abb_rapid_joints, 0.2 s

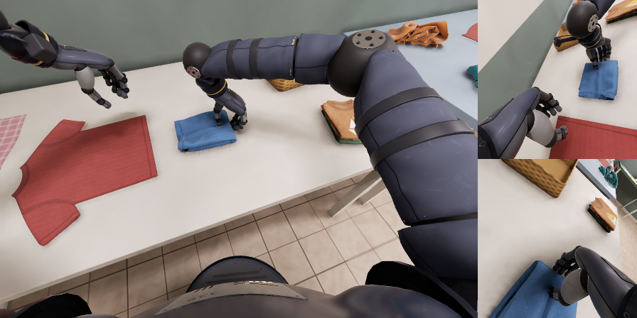R joints 98 3 -106 70 -91 97 -36, 573 -6 24, -5 24 -97, 19 -95 -24, 30, tips 15 24 124, 21 69 126, 4 69 125, -12 69 121, -28 72 110. L joints 99 66 -83 106 94 -67 7, 538 264 162, 0 0 -100, -82 57 0, 30, tips 15 -24 124, 21 -69 125, 4 -69 125, -13 -69 122, -28 -72 109. Torso joints 558. Base. Head -5 55. Camera 122 -6 459, 57 -5 -82, -9 -100 0
T_ROB_R: MoveAbsJ [97.6,2.8,-105.9,69.7,-91.0,96.7,-36.3], vmax, fine, tool0;
T_ROB_R: g_MoveTo 29.5;
T_ROB_R: Set_thumb [14.8,24.3,124.1];
T_ROB_R: Set_index [21.1,68.8,125.6];
T_ROB_R: Set_middle [4.0,68.9,125.5];
T_ROB_R: Set_ring [-12.4,69.4,121.2];
T_ROB_R: Set_little [-27.6,72.5,109.5];
T_ROB_L: MoveAbsJ [98.8,65.9,-83.3,105.7,93.7,-66.5,6.6], vmax, fine, tool0;
T_ROB_L: g_MoveTo 30.1;
T_ROB_L: Set_thumb [15.2,-24.1,123.9];
T_ROB_L: Set_index [21.0,-69.3,125.2];
T_ROB_L: Set_middle [3.9,-69.0,125.1];
T_ROB_L: Set_ring [-12.9,-69.5,121.8];
T_ROB_L: Set_little [-27.7,-72.4,108.8];
Set_torso [558.1];
Set_base [0.0,0.0,0.0];
Set_head [-4.9,55.0];

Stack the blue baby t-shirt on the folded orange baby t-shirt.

T_ROB_R: MoveAbsJ [97.5,2.8,-106.0,69.9,-91.2,96.6,-36.0], vmax, fine, tool0;
T_ROB_R: g_MoveTo 30.0;
T_ROB_R: Set_thumb [14.7,24.0,124.2];
T_ROB_R: Set_index [21.1,69.0,125.7];
T_ROB_R: Set_middle [4.0,69.0,125.5];
T_ROB_R: Set_little [-27.5,72.3,109.5];
T_ROB_L: g_MoveTo 30.8;
T_ROB_L: Set_thumb [15.3,-23.3,123.8];
T_ROB_L: Set_index [21.0,-69.8,125.1];
T_ROB_L: Set_middle [3.9,-68.6,125.3];
T_ROB_L: Set_ring [-12.9,-69.4,121.8];
T_ROB_L: Set_little [-27.7,-72.2,108.8];
Set_head [-5.0,55.0];
